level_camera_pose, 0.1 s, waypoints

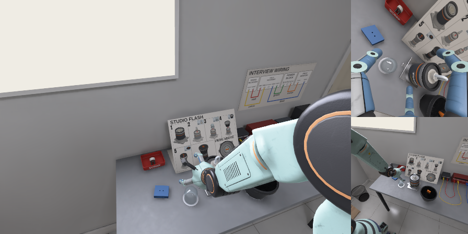R 87 564 446, -17 72 68, 87 -21 44, 126, tips 0 -71 147, 61 35 146, -61 36 147. Base. Camera 748, 0 54 84, 100 0 0
R522641362483572568587479544126t500500500i500500500m500500500 B500500500

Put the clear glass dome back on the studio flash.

R520649359480565574582469549126
